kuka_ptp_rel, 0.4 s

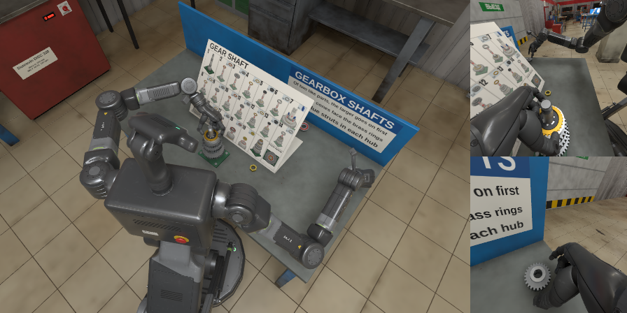R joints -13 45 43 98 29 -67 68, 366 -681 843, 49 8 -87, 16 -99 0, 54, tips 15 -1 125, 15 94 125, 7 44 74, -10 40 66, -21 39 60. L joints 89 22 -87 85 128 -70 -25, 384 -38 945, -51 0 -86, 1 100 0, 38, tips 16 -10 115, 15 -83 116, 7 -45 63, -10 -42 56, -22 -42 51. Torso joints 255. Base. Camera -265 -270 1924, 50 10 -86, 18 -98 -1

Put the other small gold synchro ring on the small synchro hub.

R: PTP_REL {A1 1.96, A2 0.25, A3 -2.52, A4 -2.45, A5 -0.97, A6 1.59, A7 0.32}
R: GRIP(54.3)
L: PTP_REL {A1 0.82, A2 -0.60, A3 0.79, A4 -1.69, A5 0.65, A6 -1.57, A7 -0.10}
L: GRIP(38.2)
L: SET_index({index_x -0.1, index_y -0.3, index_z 1.1})
